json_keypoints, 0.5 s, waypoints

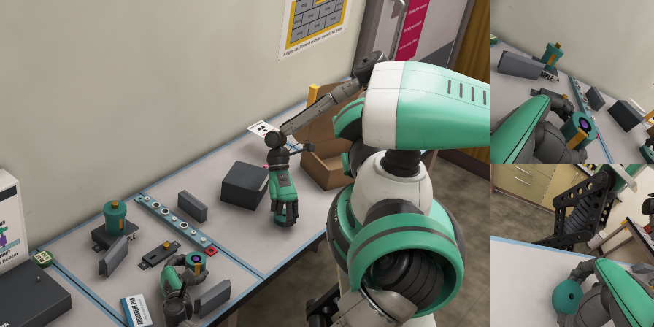R 153 -407 18, -1 0 -100, -31 95 0, 50, tips 15 14 124, 24 78 125, 6 79 125, -10 40 64, -21 40 58. L 392 -150 39, -54 -78 -30, -82 57 0, 46, tips 15 -15 124, 24 -76 125, 6 -77 125, -10 -43 56, -22 -42 51. Base. Camera 345 1024 1220, -3 -81 -58, -100 -3 9
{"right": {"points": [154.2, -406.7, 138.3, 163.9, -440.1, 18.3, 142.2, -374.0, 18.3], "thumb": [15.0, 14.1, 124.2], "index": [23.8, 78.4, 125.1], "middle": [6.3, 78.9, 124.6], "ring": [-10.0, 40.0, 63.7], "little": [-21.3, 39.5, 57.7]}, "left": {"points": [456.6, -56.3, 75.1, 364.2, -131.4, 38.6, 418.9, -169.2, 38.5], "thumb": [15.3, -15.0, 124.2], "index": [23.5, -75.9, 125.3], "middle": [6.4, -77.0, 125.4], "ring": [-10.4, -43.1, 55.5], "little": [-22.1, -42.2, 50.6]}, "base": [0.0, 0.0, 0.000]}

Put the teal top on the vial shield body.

{"right": {"points": [193.9, -363.2, 161.5, 205.5, -387.1, 41.5, 180.1, -340.1, 41.5], "thumb": [18.0, 46.1, 116.2], "index": [22.0, 60.5, 122.1], "middle": [5.4, 61.9, 120.6], "ring": [-9.9, 40.0, 58.4], "little": [-20.9, 40.2, 53.9]}, "left": {"points": [456.6, -56.0, 75.2, 370.1, -135.2, 38.7, 412.8, -164.7, 38.7], "thumb": [15.9, -26.9, 122.6], "index": [23.1, -69.8, 124.5], "middle": [6.2, -72.3, 124.2], "ring": [-10.1, -42.5, 55.7], "little": [-21.5, -41.3, 51.0]}, "base": [0.0, 0.1, 0.000]}
